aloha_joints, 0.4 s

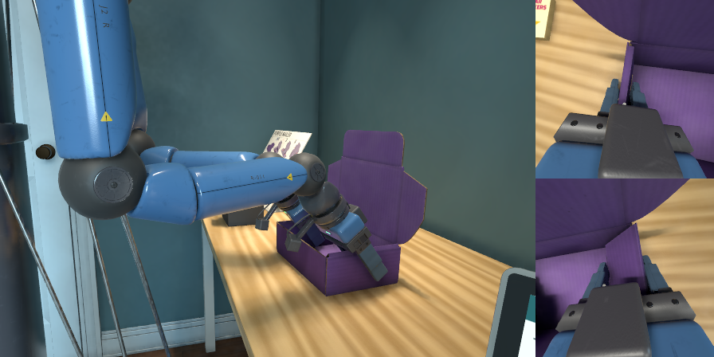R joints -15 -6 99 -13 -59 18, 516 -142 37, 59 -4 -81, -1 -100 4, 61. L joints -30 0 90 -28 -65 32, 516 72 26, 58 16 -80, -1 -98 -20, 23. Torso joints 719. Base. Camera 111 -692 309, 34 93 -16, 94 -35 0
[-0.527, 0.003, 1.568, -0.492, -1.132, 0.566, 0.25, -0.260, -0.108, 1.724, -0.222, -1.022, 0.316, 0.65, 0.719, 0.000, 0.000, 0.000]

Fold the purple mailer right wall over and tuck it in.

[-0.537, -0.001, 1.531, -0.535, -1.091, 0.613, 0.24, -0.296, -0.089, 1.685, -0.399, -1.062, 0.338, 0.48, 0.718, 0.000, 0.000, 0.000]
